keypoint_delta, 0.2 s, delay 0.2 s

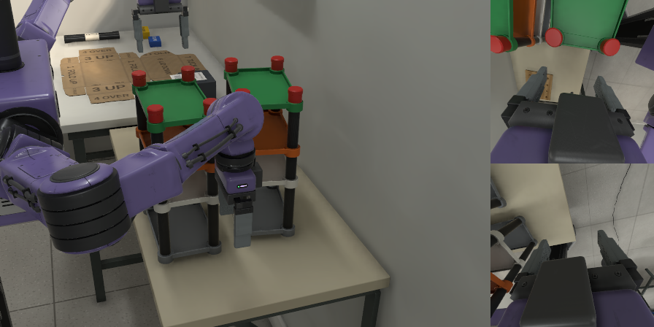R -13 600 856, 0 100 0, 28 0 -96, 94. L -186 411 1301, 5 99 -12, -96 1 -28, 94. Base. Camera 821, 1 49 87, 100 -1 0

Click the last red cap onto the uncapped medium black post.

R500500500500500499500500499 L453498526491500528491502528 B500500500
